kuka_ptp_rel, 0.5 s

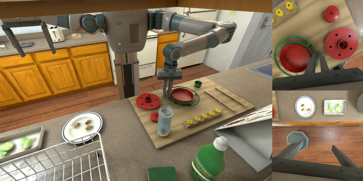R joints 19 104 5 125 -64 101 -145, 353 -489 316, 0 0 -100, 0 -100 0, 128. L joints 86 37 -98 119 82 -82 70, 510 146 42, 0 0 -100, -22 -98 0, 16. Torso joints 781. Base. Camera 1059 -147 519, -79 16 -59, 22 98 -3

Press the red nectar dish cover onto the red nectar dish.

R: PTP_REL {A1 -0.19, A2 0.04, A3 0.07, A4 -0.09, A5 -0.02, A6 -0.07, A7 -0.08}
L: PTP_REL {A1 2.72, A2 -9.50, A3 2.25, A4 -3.68, A5 4.11, A6 -2.09, A7 7.95}
L: GRIP(64.0)
